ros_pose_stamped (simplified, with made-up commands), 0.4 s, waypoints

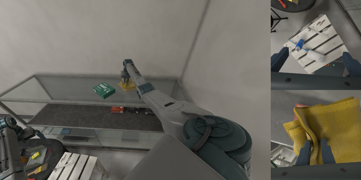R 790 -534 1073, 18 3 -98, -45 -89 -11, 20. L 724 239 991, 0 0 -100, 0 -100 0, 110. Camera 121 -59 1617, 58 -52 -62, -67 -75 0
right_pose: {position: {x: 0.7899, y: -0.5339, z: 1.0727}, orientation: {x: -0.968, y: 0.234, z: -0.087, w: 0.034}}
right_gripper: {position: 0.0198}
left_pose: {position: {x: 0.7242, y: 0.2393, z: 0.9906}, orientation: {x: -1.000, y: 0.000, z: 0.001, w: 0.001}}
left_gripper: {position: 0.1100}

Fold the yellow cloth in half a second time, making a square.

right_pose: {position: {x: 0.7897, y: -0.5342, z: 1.0672}, orientation: {x: -0.968, y: 0.234, z: -0.088, w: 0.034}}
left_pose: {position: {x: 0.7242, y: 0.2392, z: 0.9905}, orientation: {x: -1.000, y: 0.000, z: 0.000, w: 0.001}}
